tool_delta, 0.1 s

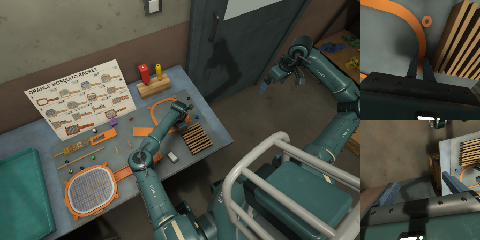R 418 664 511, 0 100 0, -87 0 -48, 110. L 21 966 445, 0 100 0, 48 0 -88, 14. Base. Camera 989, 3 89 46, 100 -3 0

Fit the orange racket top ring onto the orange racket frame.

R500500500 L493501468500500497486 B500500500
